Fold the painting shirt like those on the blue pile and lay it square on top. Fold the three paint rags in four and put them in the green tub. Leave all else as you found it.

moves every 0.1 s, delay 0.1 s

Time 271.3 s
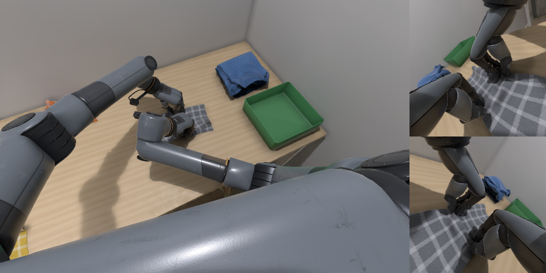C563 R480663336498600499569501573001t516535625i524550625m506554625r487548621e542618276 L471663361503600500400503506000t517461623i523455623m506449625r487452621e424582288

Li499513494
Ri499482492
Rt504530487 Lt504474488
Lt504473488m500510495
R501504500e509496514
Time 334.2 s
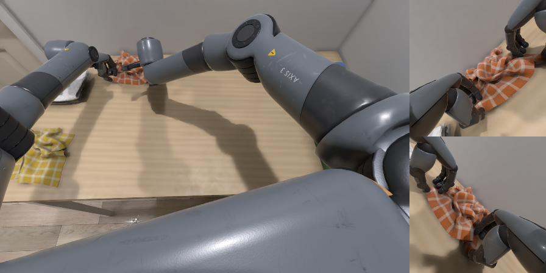C563 R449648390500600499472501596032t517523623i526571625m506571625r485572621e526561323 L404646394500600501485501401016t518466621i525435623m506432624r486434621e410574285

Rt501499500 Lt499505502i500499501
R500504500499500499500 L500504500r500502500
Lm500501501r500502500
L500505500500500500500t500503501r500502500
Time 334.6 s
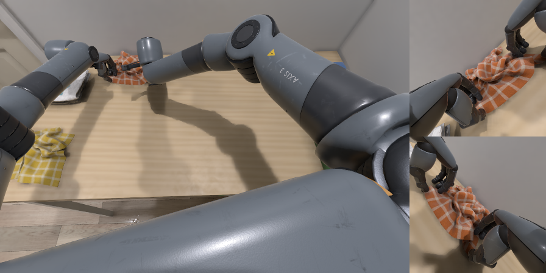C563 R449648390500600498472502596032t517523623i526571625m506571625r485572621e526561323 L404646394500600501485501401019t517469623i525435624m506433624r486437621e410574285

hold
Rt500499501 L499505499r500501500
Lr500501500
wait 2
R500504501499500500500
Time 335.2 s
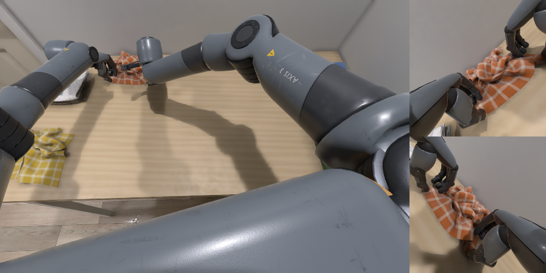C563 R449648390500600498472502596032t517523624i526571625m506571625r485572621e526561323 L404646394500600501485501401019t517469623i525434624m506434624r486439621e410574285

hold
R500505500
L499504499
hold
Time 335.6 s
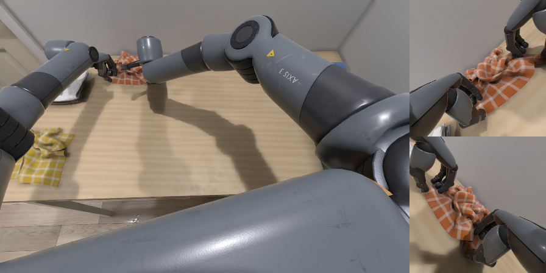C563 R449648391500600497472503596032t517522624i526571625m506571625r485572621e525561323 L404646394500600501485501401019t517470623i525434624m506433625r486439621e410574285

hold
Lt500501500i500501500m500501500
Lt500494498i500505499m500503499
Rt499499499 Lt501485495i499510497m500506498
Lt502476491i499514495m500508497
L500504500m500506498r500501500
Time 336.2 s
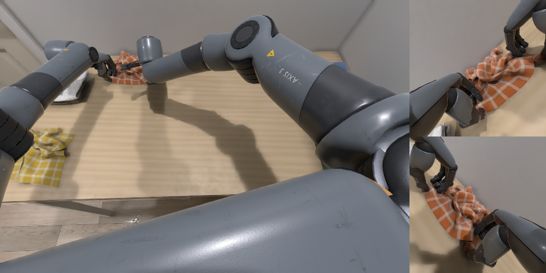C563 R449648391500600497472503596032t517522624i526571625m506571624r485572621e526561323 L404646393500600501485501401005t518461620i525440623m506438623r486439621e410574285

Lt502488495i499507498m500504499r500502500
Rt500499500r500499500 L500503500t502489496i499508498
Rt500503500i500498500m500499500r501494500 L500504501t502488496i499509498m500503500r500502500
Rt501507499i500496499m500498499 Lt502487495i499510497m500504500r500502500
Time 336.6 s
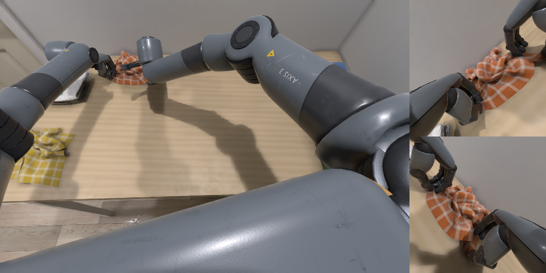C563 R449648391500600498472502596033t517522623i526571624m506571624r485571621e526561323 L404646394500600501485501401000t517456619i525442622m506442622r486441621e410574285

Rt501509499i500495499 Li499510497r500503500
Rt501507499m500498499r500498500 Lt502485494i499511497m500505499r500503500
Rt500502500i500499500m500499500 L500504500
Rt500499501m500499501r500498500 Lt503484493i499512496r500502500
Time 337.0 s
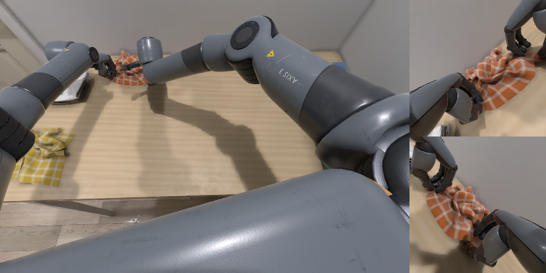C563 R449649391500600498472502596022t517529622i525567624m506569623r486565621e526561323 L404646394500600501485501401000t517456620i524443623m506443623r487444621e410574285

Rt500497501 Lt503483493m500505498r500502500
Ri500501501r500498500 Li499513495
Ri500500501r500498500
L500504500t503483492m500506498r500501500
Rm500499500 Lr500501500
Rr500499500
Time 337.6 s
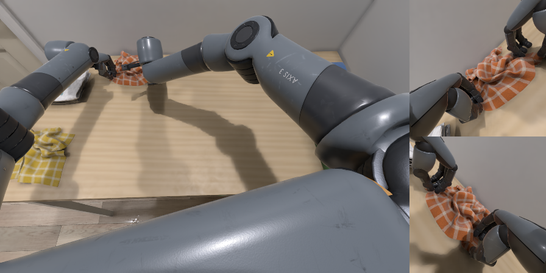C563 R449648391500600498472502596022t517528623i525566624m506567624r486562621e526561323 L404646394500600501485501401000t517456621i524443624m506444624r487447621e410574285

R500504500 Lt503482492i499514495r500501500
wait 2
L498498498499499500500m500506497r500501500
L496495494499497500500
Rt500498500 L494491490499495500500t503481491i499515494
L493488486499495500500
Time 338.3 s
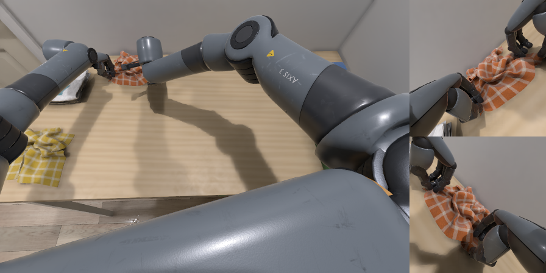C563 R449648390500600498471502596022t517527623i525565624m506567624r486562621e526561323 L403644391500600500488500401000t517456621i524443624m506444624r487448621e404573280

L493488485499494500500
L493491484499493500500
L493492483500494499500
L492493481500494499500
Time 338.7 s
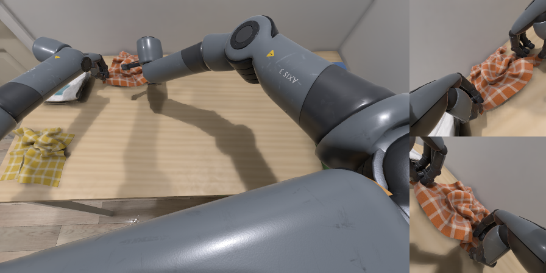C563 R449648391500600498472502596023t517526623i525565624m506567624r486562621e526561323 L400639385500600499497499400000t517456621i524443624m506444624r487448621e395572272

L492494480500493500500
L493496480500493500500
L494498483499495500500
L496499487499496500500
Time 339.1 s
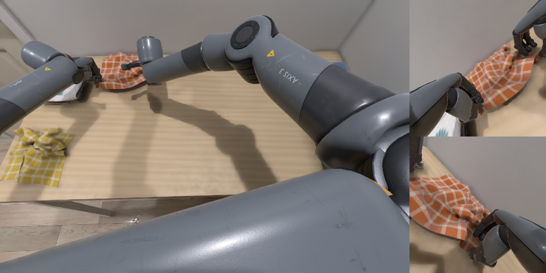C563 R449648391500600498472502596023t517526623i525565624m506567624r486562621e526561323 L397637376500600500507500400000t517456621i524443624m506444624r487448621e388571263

L498500493
hold
hold
hold
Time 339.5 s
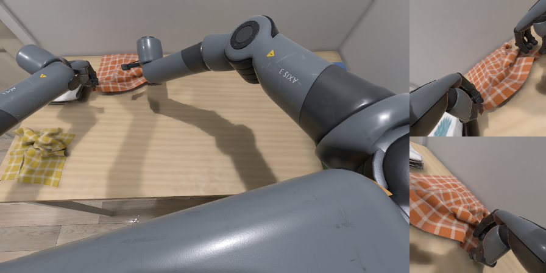C563 R449648391500600498472502596023t517526623i525565624m506567624r486562621e526561323 L396636373500600499510500400000t517456621i524443624m506444624r487448621e387571261

hold
hold
hold
L499502501
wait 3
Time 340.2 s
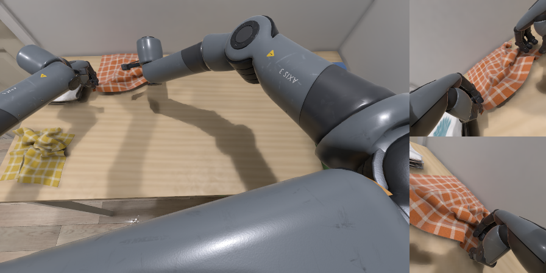C563 R449648391500600498472502596023t517526623i525565624m506567624r486562621e526561323 L396637373500600499509499400000t517456621i524443624m506444624r487448621e387571262

Rt500505500i500498500m500498500
R500504499499500499500t501514497i499493498m500496499
Rt502523493i499488496m500493498
R500504499499500500500t502523492i499487496m500493498r500499500
Rm500494498r500498500
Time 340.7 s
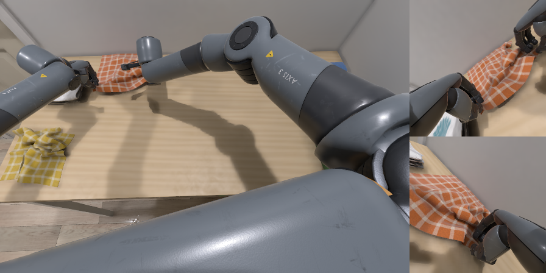C563 R449649390501600497472503596002t518541619i524557622m506562622r486562621e525561322 L396637373500600499509499400000t517456621i524443624m506444624r487448621e387571261

R501503499i499492498m500496499r500497500
Rt502513495m500496500r500497500
R500504500i499490497r500497500
Rt502514495m500496500r500497500
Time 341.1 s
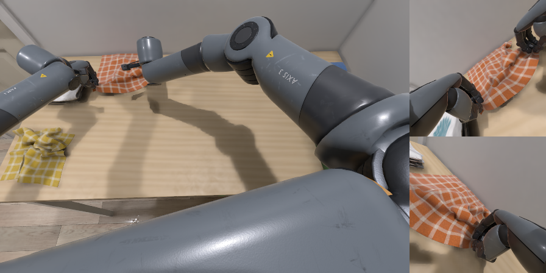C563 R449649390500600497472503596000t518542620i525558623m506558622r486559621e525561323 L396637373500600499509499400000t517456621i524443624m506444624r487448621e387571262

Rt502515494i499489497m500495499r500497500
hold
Rt502516493i499488496m500495498r500498500
Rt502517493i499487496m500495498r500498500
hold
Ri499487495
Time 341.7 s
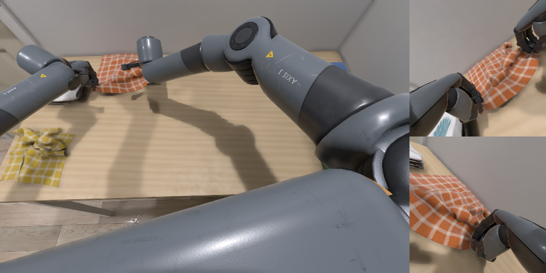C563 R449648391500600497472503596000t518541621i524556624m506556623r487553621e525561323 L396637373500600499509499400000t517456621i524443624m506444624r487448621e387571262

Rt502519492i499487495m500495498r500498500
hold
hold
Rm500494498
Ri499486495
hold
Rt502520491
Ri499486494m500494497r500499500
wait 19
R501504499 L500498501e499495500
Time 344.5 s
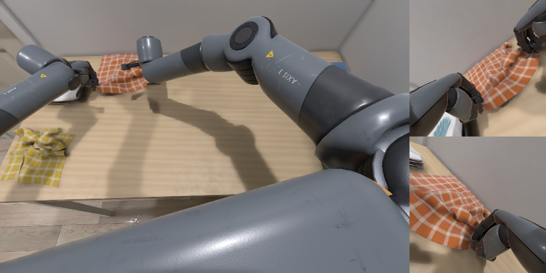C563 R449648391500600497472503596000t518541621i524556624m506555624r487551621e525561323 L396637373500600499509499400000t517456621i524443624m506444624r487448621e387571262

R501497499e499494499 L500492501e499488500
R500488500e498486498 L500483501e500482500
R500478500e499478499 L501476500e500477500
R500472499e501474501 L501473499e499475500
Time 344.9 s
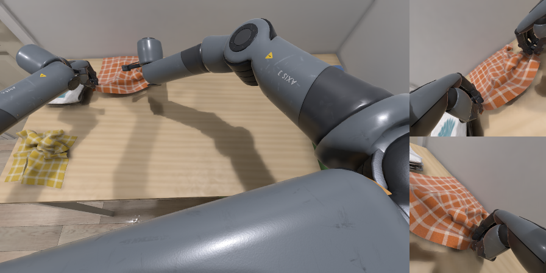C564 R449650390501600496472504596000t517541621i524557624m506555624r487551621e525562322 L396637373500600499509499400000t517456621i524443624m506444624r487448621e387570261

R501472499e502475502 L500473499e499476500
R500476500e500477500 L500477500e500478500
R500483500e498481498 L500483500e501480500
R500490500e497488498 L500490500e501486501
